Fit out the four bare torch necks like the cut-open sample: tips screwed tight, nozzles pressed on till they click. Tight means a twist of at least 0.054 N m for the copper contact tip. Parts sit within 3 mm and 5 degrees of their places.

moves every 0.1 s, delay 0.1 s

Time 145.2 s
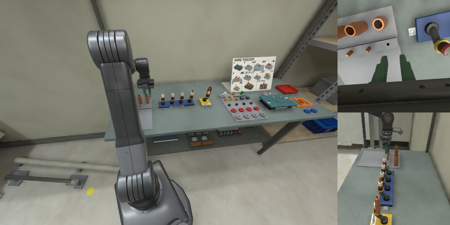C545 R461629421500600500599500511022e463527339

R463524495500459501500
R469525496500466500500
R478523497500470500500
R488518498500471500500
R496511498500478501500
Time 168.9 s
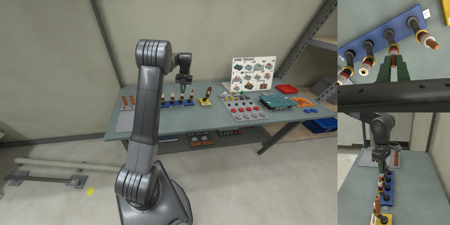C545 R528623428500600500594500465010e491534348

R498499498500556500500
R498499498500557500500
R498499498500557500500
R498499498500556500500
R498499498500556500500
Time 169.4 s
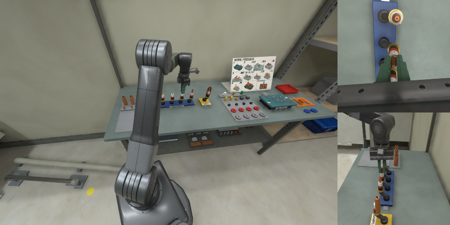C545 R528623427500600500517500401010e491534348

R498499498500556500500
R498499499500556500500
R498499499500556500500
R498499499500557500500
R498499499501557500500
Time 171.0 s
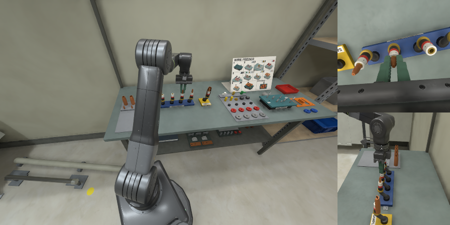C545 R528623427500600500400500501018e491534347

R500499499
R501499499500488500500
R500499499500466500500
R500499499500449500500
R500499499500444500500
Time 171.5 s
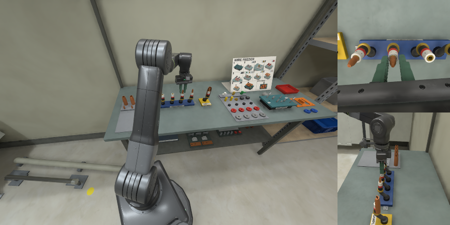C545 R528623427500600500405500469020e491534347

R500499499500444500500
R499499498500444500500
R499499498500444500500
R500499499500443500500
R500499499500443500500
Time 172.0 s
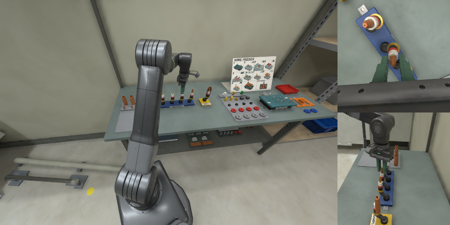C545 R528623427500600500479500402020e491534347

R500499499500444500500
R499498498500444500500
R499499498500444500500
R500499499500444500500
R500499499500444500500
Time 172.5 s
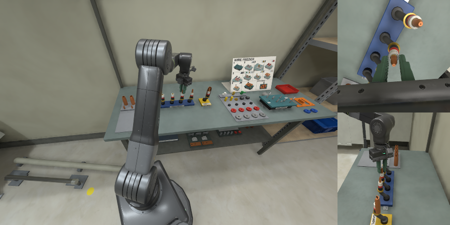C545 R528623427500600500574500432020e491534347

R500499499500456500500
R499499498500478500500
R499499498500494500500
hold
R500499499
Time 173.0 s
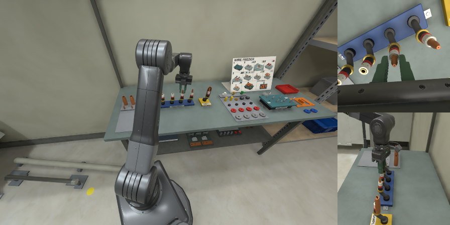C545 R528623427500600500597500477020e491534348

R500499499500500500479
hold
hold
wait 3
R499499499500513500500
R499499499500535500500
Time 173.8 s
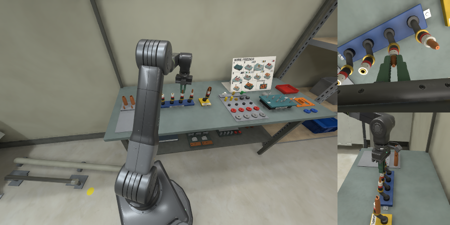C545 R528623427500600500597500477011e491534348

R499499499500550500500
R499499499500555500500
R499499499500556500500
R499499499500557500500
R499499499500557500500
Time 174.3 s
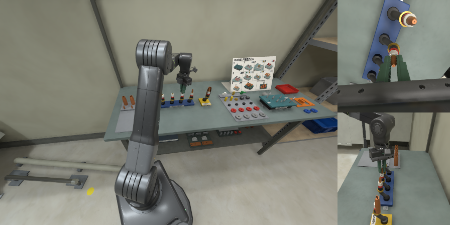C545 R528623427500600500547500412011e491534348

R499499499500556500500
R499499499500556500500
R499499499500557500500
R500499498500557500500
R500499498500557500500
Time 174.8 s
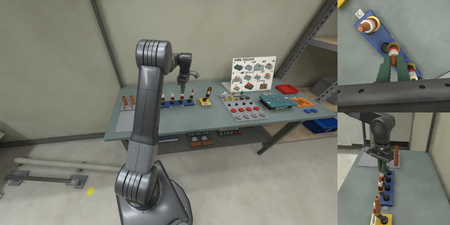C545 R528623428500600500447500415011e491535348

R500499497500557500500
R499499497500556500500
R499499497500544500500
R499499498500522500500
hold
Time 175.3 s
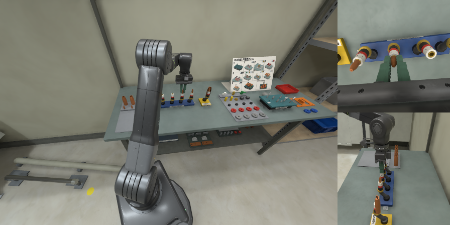C545 R528623427500600500400500495011e491534347

R499499499500501500500
hold
hold
R499499499500500500514
R499499499500500500511
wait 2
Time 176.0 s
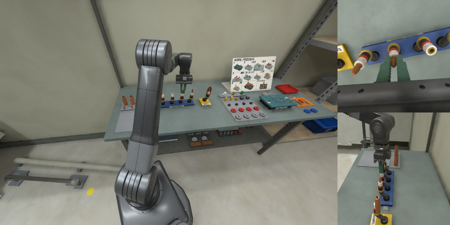C545 R528623427500600500400500501011e491534348

hold
hold
R500494498
R499485498
R498478498500496500500
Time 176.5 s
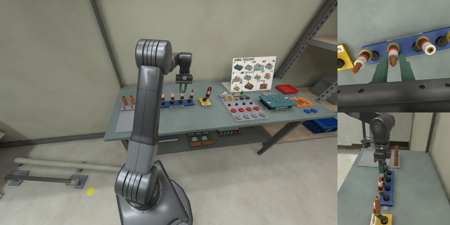C545 R528622427500600500400500501022e491534347

R496475499500490500500
R487477498500483500500
R473484496500476500500
R462493494500472500500
R458500495500471500500
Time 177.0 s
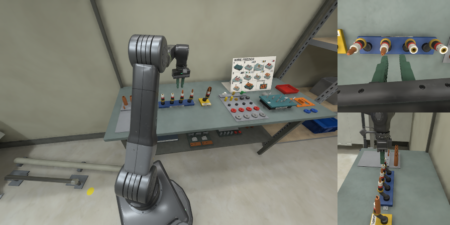C545 R520612427500600500404500472022e487530344

R457504495500465500500
R456507494500454500500
R456509494500446500500
R456511494500444500500
R457511494500444501500
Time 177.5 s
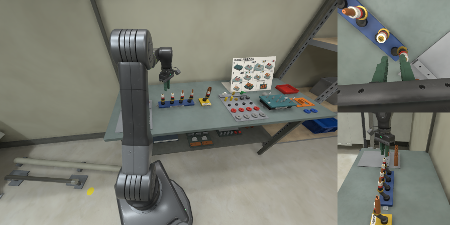C545 R497616424501600500454500411022e478527339

R457512494500444501500
R457513494500444500500
R457514495500444500500
R458514495500444500500
R459514494500444500500
